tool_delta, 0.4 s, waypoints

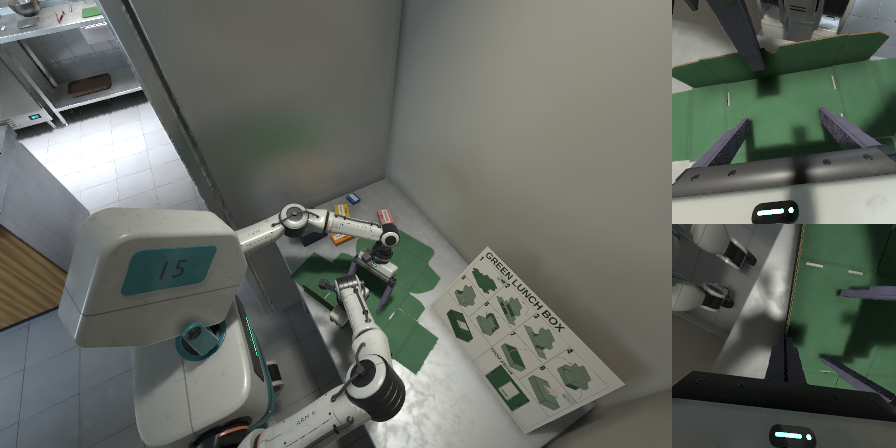R 7 1011 394, 3 100 3, 64 -4 77, 2. L 50 1040 497, -32 87 -38, -77 0 64, 128. Base. Camera 1066, -3 78 62, 100 4 0

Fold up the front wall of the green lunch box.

R492495503501500500498 L501502493500499503500 B500500500
